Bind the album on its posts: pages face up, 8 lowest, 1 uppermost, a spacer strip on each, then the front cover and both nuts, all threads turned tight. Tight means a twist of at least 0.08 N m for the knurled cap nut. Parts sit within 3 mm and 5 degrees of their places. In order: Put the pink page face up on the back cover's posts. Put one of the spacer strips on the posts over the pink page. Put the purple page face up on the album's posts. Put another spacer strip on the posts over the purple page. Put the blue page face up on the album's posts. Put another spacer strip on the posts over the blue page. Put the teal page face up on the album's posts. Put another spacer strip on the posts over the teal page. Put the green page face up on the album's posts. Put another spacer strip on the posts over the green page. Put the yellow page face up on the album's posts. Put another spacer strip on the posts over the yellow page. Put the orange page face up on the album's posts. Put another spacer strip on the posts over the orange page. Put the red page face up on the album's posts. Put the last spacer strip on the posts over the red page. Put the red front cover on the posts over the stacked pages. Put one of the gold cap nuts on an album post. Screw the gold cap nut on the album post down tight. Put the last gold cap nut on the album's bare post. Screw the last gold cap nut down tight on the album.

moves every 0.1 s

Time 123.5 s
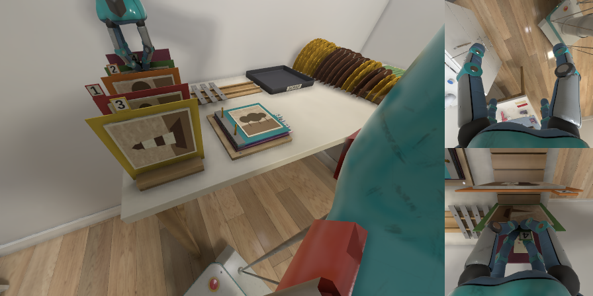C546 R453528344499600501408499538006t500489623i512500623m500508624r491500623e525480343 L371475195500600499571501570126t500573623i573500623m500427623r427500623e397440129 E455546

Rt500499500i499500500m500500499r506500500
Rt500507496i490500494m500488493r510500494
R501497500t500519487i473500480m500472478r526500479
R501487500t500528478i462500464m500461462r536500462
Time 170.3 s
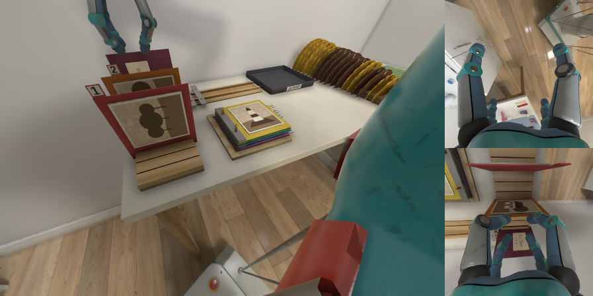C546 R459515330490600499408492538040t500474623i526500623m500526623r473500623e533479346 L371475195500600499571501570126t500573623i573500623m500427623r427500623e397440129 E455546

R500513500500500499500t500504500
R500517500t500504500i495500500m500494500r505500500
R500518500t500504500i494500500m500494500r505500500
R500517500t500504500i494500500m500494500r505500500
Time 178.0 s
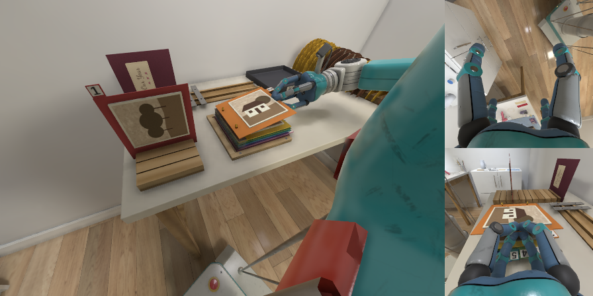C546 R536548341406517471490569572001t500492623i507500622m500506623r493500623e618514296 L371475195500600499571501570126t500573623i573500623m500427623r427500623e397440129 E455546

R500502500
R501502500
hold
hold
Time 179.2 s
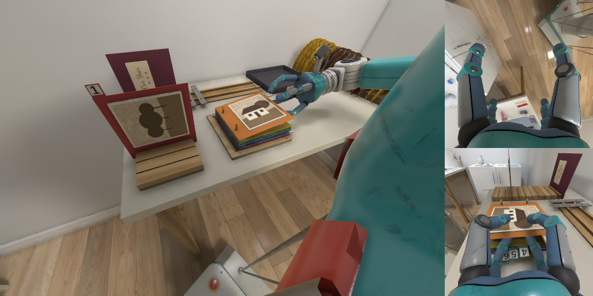C546 R536549341406520472493568573042t500472623i528500623m500527623r473500623e619512297 L371475195500600499571501570126t500573623i573500623m500427623r427500623e397440129 E455546

Rm500501500
Rt500501500m500499500r501500500
R502498500500500499500i499500500
R510497504502499495500m500499500
R519495508504499491500r501500500
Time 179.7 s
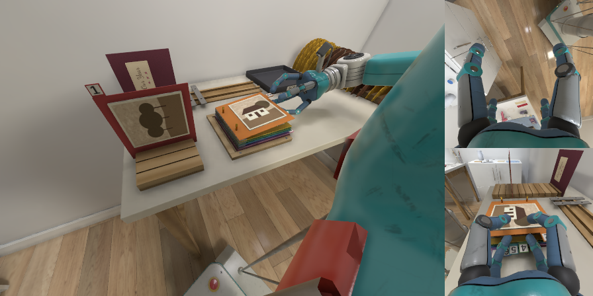C546 R539548342407525472496567574040t500473623i527500623m500527623r473500623e620510297 L371475195500600499571501570126t500573623i573500623m500427623r427500623e397440129 E455546

R523490513507498486500
R522486517510495482500
R512482525513490484500
R500480530514484489500
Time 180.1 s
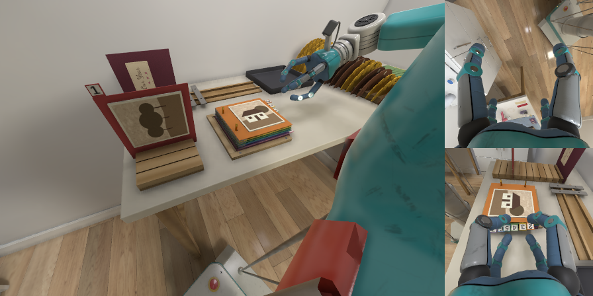C546 R546543351419550469501554584040t500473623i527500623m500527623r473500623e623496305 L371475195500600499571501570126t500573623i573500623m500427623r427500623e397440129 E455546

R489481530515481491500
R481484526515480492500
R473487520515480493500
R467489516515480493500
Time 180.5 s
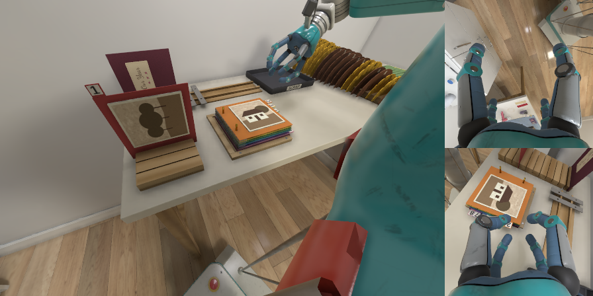C546 R538538360435565461482537591040t500473623i527500623m500527623r474500623e613491322 L371475195500600499571501570126t500573623i573500623m500427623r427500623e397440129 E455546

R463491513516480493500
R460492511516480493500
R458494508516480493500
R457495507516481493500
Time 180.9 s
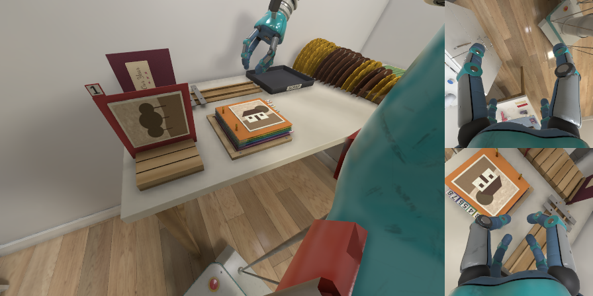C546 R519535366458583462454517587040t500473623i527500623m500527623r474500623e597490335 L371475195500600499571501570126t500573623i573500623m500427623r427500623e397440129 E455546

R458497507516481493500
R459500506516480493500
R459503506515480493500
R460507505515480493500
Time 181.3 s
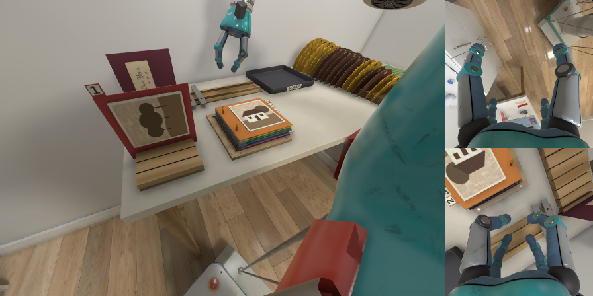C546 R501537369478594473431504572040t500473623i527500623m500527623r474500623e577491343 L371475195500600499571501570126t500573623i573500623m500427623r427500623e397440129 E455546

R462512505515480493500
R464516504515480492500
R466519503515481492500
R469522503514482493500
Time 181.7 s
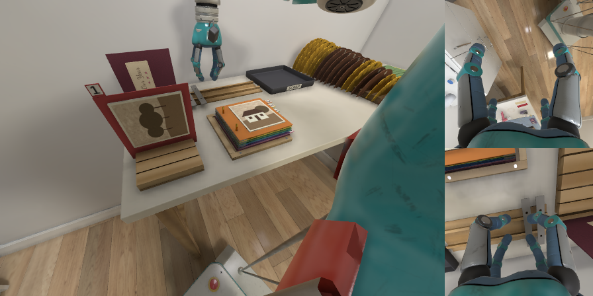C546 R486545371495599491413500549040t500473623i527500623m500527623r474500623e557493346 L371475195500600499571501570126t500573623i573500623m500427623r427500623e397440129 E455546

R477522503510486495500
R486519501507491497500
R494511500
R498503499501499500500
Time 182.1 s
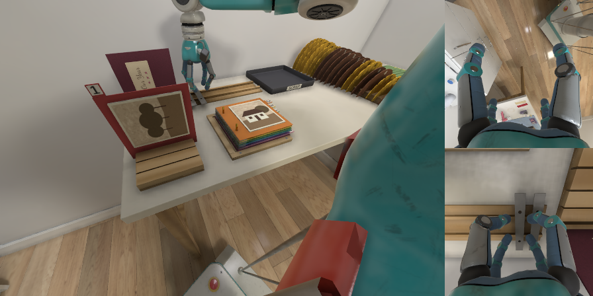C546 R481552372500600499408500538040t500473623i527500623m500527623r474500623e547495344 L371475195500600499571501570126t500573623i573500623m500427623r427500623e397440129 E455546

hold
hold
hold
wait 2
R502498500
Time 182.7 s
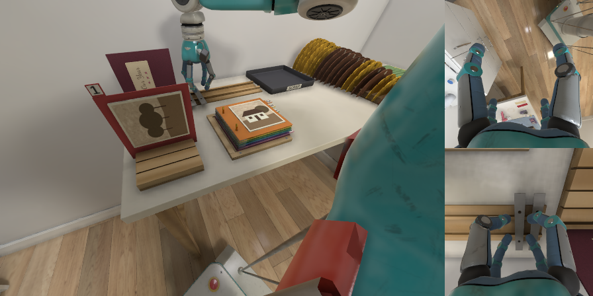C546 R481552372500600499408500538040t500473623i527500623m500527623r474500623e547495344 L371475195500600499571501570126t500573623i573500623m500427623r427500623e397440129 E455546

hold
R501499499
hold
hold
R500504500
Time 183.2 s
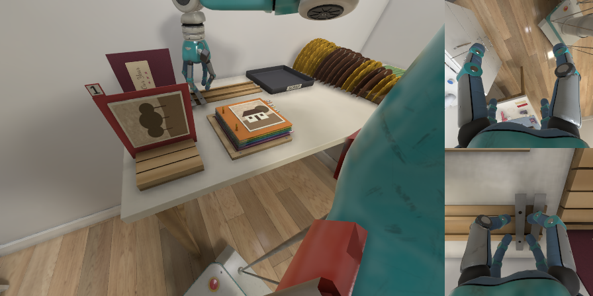C546 R481552372500600499408500538040t500473623i527500623m500527623r474500623e548495344 L371475195500600499571501570126t500573623i573500623m500427623r427500623e397440129 E455546

R499510500
R499512500500501499500
R500511500
R500508500
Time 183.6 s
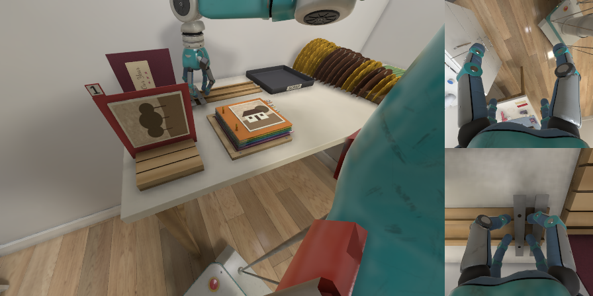C546 R480558372501600499408501539040t500473623i527500623m500527623r474500623e546497343 L371475195500600499571501570126t500573623i573500623m500427623r427500623e397440129 E455546

R501507500
R500505499
R500504499
R500502499
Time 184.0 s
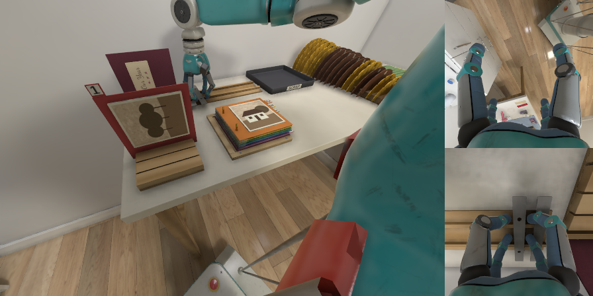C546 R480560372501600499408501539040t500473623i527500623m500527623r474500623e545498342 L371475195500600499571501570126t500573623i573500623m500427623r427500623e397440129 E455546

R500501499
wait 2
R501499500
hold
Rt500505500i495500500m500496500r504500500
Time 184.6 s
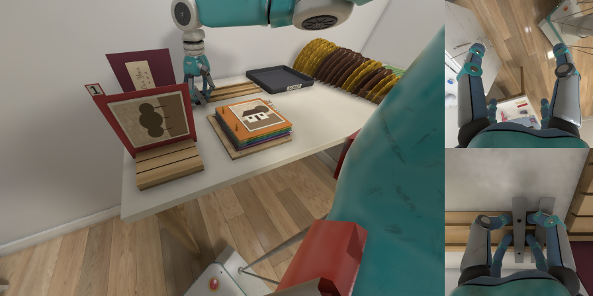C546 R480561372501600499408501539040t500473623i527500623m500527623r474500623e545499342 L371475195500600499571501570126t500573623i573500623m500427623r427500623e397440129 E455546

Rm500495500r505500500
Rt500505500i495500500m500495500r505500500
Rt500502499i497500499m500498499r502500499
Rt500505498i492500497m500493497r507500497
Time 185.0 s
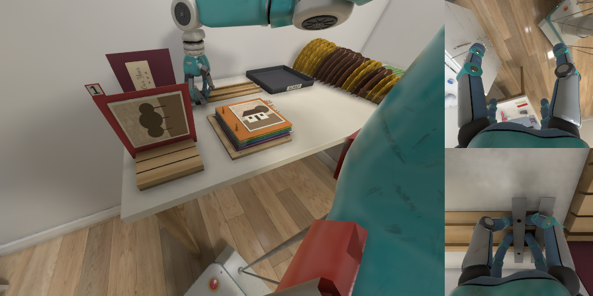C546 R480561372501600499408501539031t500478623i523500623m500523623r478500623e545499342 L371475195500600499571501570126t500573623i573500623m500427623r427500623e397440129 E455546

Ri493500497
Rm500494498
hold
hold
